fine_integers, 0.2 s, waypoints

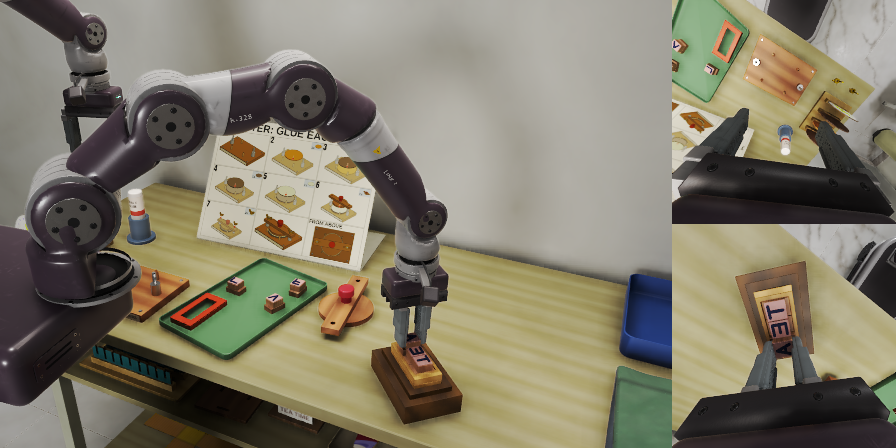R 340 -568 90, -1 0 -100, -58 81 1, 25. L 443 74 297, 0 0 -100, -20 98 0, 94. Base. Camera -508 -716 715, 85 28 -44, 32 -95 1
33961,-56829,8994,9610,-29874,-90,2452,44333,7376,29703,3142,-31233,0,9400,0,0,0

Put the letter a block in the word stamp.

33999,-56847,8454,9610,-29877,-84,15,44340,7391,29698,3142,-31231,10,9400,-17,14,1
